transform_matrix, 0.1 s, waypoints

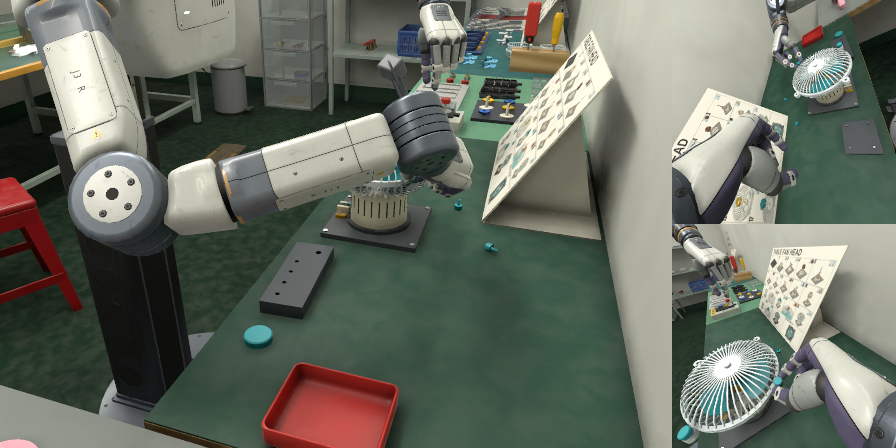R 501 -71 128, -49 49 -72, 70 71 0, 2, tips 16 34 125, 16 59 126, 7 44 67, -10 42 60, -22 40 54. L 460 258 192, -1 0 -100, -50 87 0, 18, tips 15 -24 124, 15 -70 125, 6 -44 74, -10 -40 66, -21 -39 60. Base. Camera 628 -820 459, -28 83 -48, 95 32 0
right matrix: -0.519 0.700 -0.491 0.501 0.504 0.714 0.485 -0.071 0.690 0.004 -0.724 0.128; gripper: 0.002; thumb: 0.016 0.034 0.125; index: 0.016 0.059 0.126; middle: 0.007 0.044 0.067; ring: -0.010 0.042 0.060; little: -0.022 0.040 0.054
left matrix: -0.868 -0.496 -0.007 0.460 -0.496 0.868 -0.002 0.258 0.007 0.002 -1.000 0.192; gripper: 0.018; thumb: 0.015 -0.024 0.124; index: 0.015 -0.070 0.125; middle: 0.006 -0.044 0.074; ring: -0.010 -0.040 0.066; little: -0.021 -0.039 0.060
base: 0.000 0.000 0.000

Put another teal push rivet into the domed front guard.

right matrix: -0.519 0.700 -0.491 0.501 0.505 0.714 0.485 -0.071 0.690 0.004 -0.724 0.128; gripper: 0.000; thumb: 0.016 0.040 0.123; index: 0.017 0.055 0.125; middle: 0.007 0.044 0.068; little: -0.021 0.040 0.055
left matrix: -0.868 -0.496 -0.007 0.459 -0.496 0.868 -0.002 0.258 0.007 0.002 -1.000 0.192; thumb: 0.015 -0.023 0.124; index: 0.015 -0.069 0.125; little: -0.022 -0.039 0.059
